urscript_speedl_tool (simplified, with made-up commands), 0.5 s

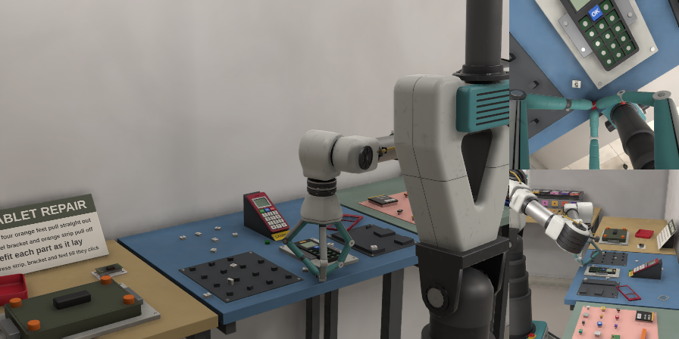R 132 626 1384, 0 100 0, 86 0 -51, 9, tips 0 -11 167, 10 5 167, -10 6 167. Base. Camera 608, 0 26 97, 100 1 0

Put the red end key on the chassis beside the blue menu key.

speedl(in_tool([0.057, -0.029, -0.058, 0.00, -0.01, 1.42]), a=5)
rq_move(245)
set_thumb([0.000, 0.000, 0.000])
set_index([0.000, 0.000, 0.000])
set_middle([0.000, 0.000, 0.000])
set_base([0.000, 0.000, 0.000])
